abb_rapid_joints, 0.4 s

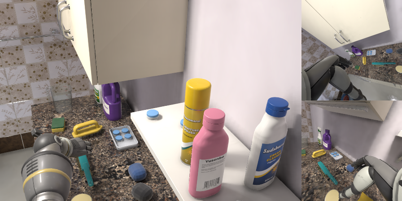R joints 27 83 -27 126 54 -55 79, 492 -315 1202, 25 38 -89, 91 -40 9, 72, tips 13 0 105, 18 84 106, 3 84 105, -10 84 102, -24 84 88. L joints 135 18 -81 88 98 -102 72, 431 -20 1550, 0 0 -100, -100 0 0, 81, tips 13 10 103, 18 -89 104, 3 -89 105, -11 -90 102, -24 -88 86. Torso joints 384. Camera -138 -871 1877, 79 35 -50, 41 -91 1
T_ROB_R: MoveAbsJ [27.1,82.5,-27.1,125.6,54.0,-54.9,79.2], vmax, fine, tool0;
T_ROB_R: g_MoveTo 72.1;
T_ROB_R: Set_thumb [12.8,-0.4,105.4];
T_ROB_R: Set_index [17.6,84.3,105.7];
T_ROB_R: Set_middle [3.4,84.4,105.2];
T_ROB_R: Set_ring [-10.4,83.8,102.2];
T_ROB_R: Set_little [-23.6,84.1,87.7];
T_ROB_L: MoveAbsJ [135.2,17.7,-81.2,87.8,97.6,-101.6,71.5], vmax, fine, tool0;
T_ROB_L: g_MoveTo 80.6;
T_ROB_L: Set_thumb [12.6,10.3,103.3];
T_ROB_L: Set_index [17.8,-89.0,104.3];
T_ROB_L: Set_middle [3.4,-89.5,105.3];
T_ROB_L: Set_ring [-10.6,-90.1,102.1];
T_ROB_L: Set_little [-23.6,-87.9,85.7];
Set_torso [383.5];

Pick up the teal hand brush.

T_ROB_R: MoveAbsJ [23.6,65.1,-31.5,115.4,33.8,-51.4,90.7], vmax, fine, tool0;
T_ROB_R: g_MoveTo 64.5;
T_ROB_R: Set_thumb [12.8,1.4,103.9];
T_ROB_R: Set_index [17.6,78.5,104.8];
T_ROB_R: Set_middle [3.4,77.9,105.2];
T_ROB_R: Set_ring [-10.4,77.2,102.2];
T_ROB_R: Set_little [-23.7,81.3,89.3];
T_ROB_L: MoveAbsJ [135.0,17.8,-81.3,88.1,97.6,-101.4,71.7], vmax, fine, tool0;
Set_torso [385.1];
